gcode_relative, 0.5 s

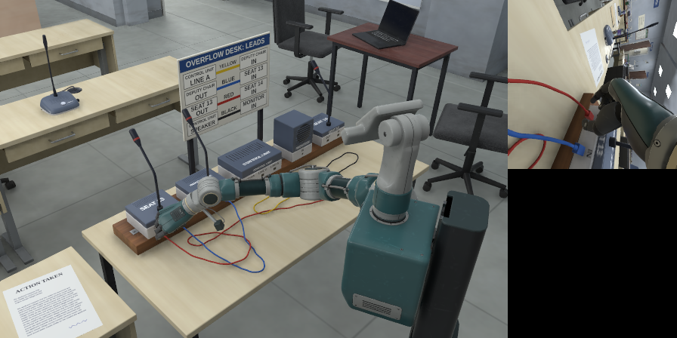R 730 -127 74, 54 -22 -82, 40 92 2, 24, tips 15 20 125, 15 74 125, 6 44 74, -9 40 65, -21 39 59. Base. Camera -28 891 1128, 34 -77 -55, -91 -41 0

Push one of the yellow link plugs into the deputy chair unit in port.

G91 G1 X-65.2 Y-36.4 Z35.5 A-0.8 B-0.6 C-14.2 S23.5
